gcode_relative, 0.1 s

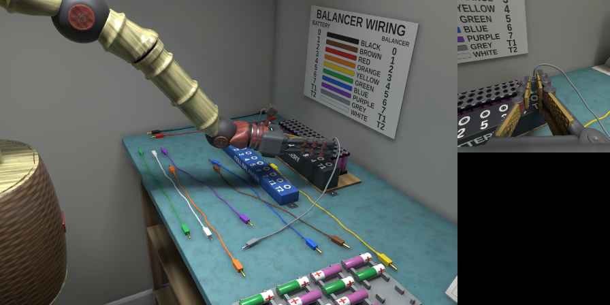R 861 -157 126, 91 -37 -17, -38 -93 1, 10. Base. Camera 239 -877 576, 38 80 -45, 90 -43 0

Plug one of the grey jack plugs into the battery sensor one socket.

G91 G1 X-0.1 Y-0.1 Z-2.1 A0.0 B0.0 C0.0 S0.1
